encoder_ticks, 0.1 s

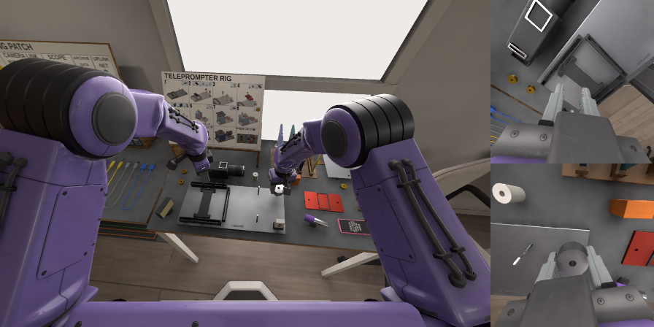R joints 121 -15 4 90 18 -35 6, 514 -141 870, 0 0 -100, 17 -99 0, 46. L joints 134 -12 5 95 19 -44 -47, 520 159 957, -1 1 -100, -90 -43 0, 29. Torso joints 821. Base. Head 0 52. Camera 126 0 1530, 62 0 -78, 0 -100 0
3424,1877,2091,3076,2250,1653,2118,46,3573,1910,2100,3134,2267,1542,1508,29,821,0,0,2048,2048,2634

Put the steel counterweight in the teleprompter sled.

3414,1883,2097,3073,2222,1661,2136,37,3575,1910,2100,3136,2267,1543,1508,29,821,0,0,2048,2048,2634
